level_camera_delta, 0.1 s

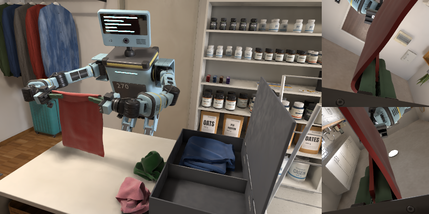R -485 327 1005, 94 -9 -32, 29 -27 92, 3. L -314 316 944, -95 -10 31, -33 29 -90, 3. Base. Camera 1467, 1 35 94, 100 -4 0

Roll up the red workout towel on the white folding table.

R500505498516498495498 L500506498515501495498 B500500500
